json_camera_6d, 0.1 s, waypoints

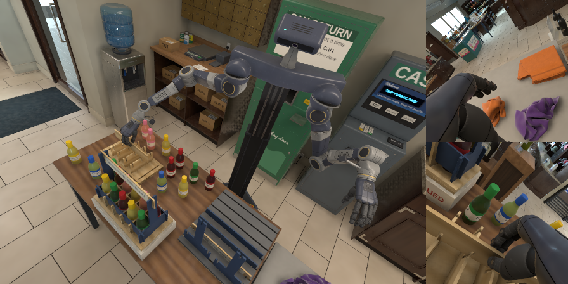R -478 8 1200, -18 75 64, -62 42 -67, 1, tips 15 40 124, 24 56 125, 7 56 125, -10 43 56, -22 42 51. L 539 272 818, -22 85 48, 25 -43 87, 96, tips 15 12 123, 21 -106 124, 4 -106 125, -13 -107 122, -28 -104 102. Base. Camera 1013, 15 -72 -67
{"right": {"position": [-0.478, 0.008, 1.200], "rotation": [0.765, 0.516, -0.385, -0.617, 0.417, -0.667], "gripper": 0.001, "thumb": [0.015, 0.040, 0.124], "index": [0.024, 0.056, 0.125], "middle": [0.007, 0.056, 0.125], "ring": [-0.010, 0.043, 0.056], "little": [-0.022, 0.042, 0.051]}, "left": {"position": [0.539, 0.272, 0.818], "rotation": [-0.944, -0.309, 0.116, 0.247, -0.427, 0.870], "gripper": 0.096, "thumb": [0.015, 0.012, 0.123], "index": [0.021, -0.106, 0.124], "middle": [0.004, -0.106, 0.125], "ring": [-0.013, -0.107, 0.122], "little": [-0.028, -0.104, 0.102]}, "base": [0.000, 0.000, 0.000]}

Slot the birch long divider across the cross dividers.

{"right": {"position": [-0.479, 0.012, 1.204], "rotation": [0.760, 0.516, -0.394, -0.625, 0.416, -0.661], "gripper": 0.000, "thumb": [0.017, 0.061, 0.115], "index": [0.022, 0.045, 0.121], "middle": [0.006, 0.045, 0.120], "ring": [-0.010, 0.043, 0.056], "little": [-0.021, 0.041, 0.052]}, "left": {"position": [0.539, 0.272, 0.818], "rotation": [-0.945, -0.305, 0.119, 0.248, -0.428, 0.869], "gripper": 0.096, "thumb": [0.015, 0.012, 0.123], "index": [0.021, -0.106, 0.124], "middle": [0.004, -0.106, 0.125], "ring": [-0.013, -0.107, 0.122], "little": [-0.028, -0.104, 0.102]}, "base": [0.000, 0.000, 0.000]}
